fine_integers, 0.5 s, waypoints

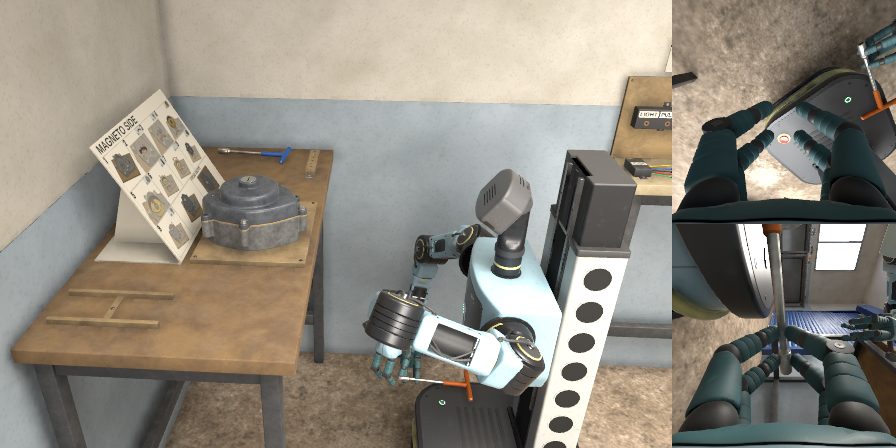R 226 -198 269, 4 100 0, 0 0 100, 3, tips 18 -11 131, 19 8 130, -19 14 131, -19 -11 131. L 300 0 461, -1 -1 -100, -62 -79 1, 22, tips 18 20 131, 19 -19 131, -19 -19 131, -19 19 131. Base. Camera 375 1163 1520, 5 -88 -47, -100 -6 0
22561,-19848,26928,359,22067,21960,290,1835,-1099,13061,1857,811,12982,-1857,1355,13129,-1857,-1122,13064,29961,-15,46133,29602,-10213,-115,2242,1819,1965,13089,1857,-1897,13078,-1857,-1928,13103,-1857,1933,13082,0,0,0

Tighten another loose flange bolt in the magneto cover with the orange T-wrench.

22545,-19852,27575,2249,22468,23090,0,1856,62,12559,1857,-474,12394,-1857,-521,12296,-1857,574,12288,29963,-14,46127,29605,-10212,-100,2277,1818,1970,13085,1857,-1895,13079,-1857,-1964,13113,-1857,1865,13096,16,0,-1
